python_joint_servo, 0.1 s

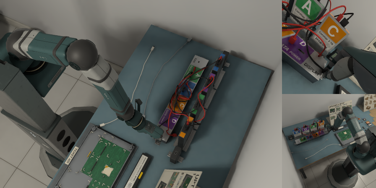R joints 88 60 108 -29 1, 92 -550 49, 1 -7 -100, 2 -100 8, 0, tips 12 36 125, 16 53 126, 6 45 63. Torso joints 768. Base. Camera -303 -807 1431, 36 28 -89, 49 -87 -7
arm.servo_j([1.541, 1.052, 1.884, -0.515, 0.018])
arm.gripper.move(0.000)
arm.move_thumb(0.012, 0.036, 0.125)
arm.move_index(0.016, 0.053, 0.126)
arm.move_middle(0.006, 0.045, 0.063)
torso.move(0.768)
base.move(0.000, 0.000, 0.000)

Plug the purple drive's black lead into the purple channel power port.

arm.servo_j([1.543, 1.063, 1.876, -0.517, 0.017])
arm.move_thumb(0.015, 0.049, 0.121)
arm.move_index(0.018, 0.042, 0.122)
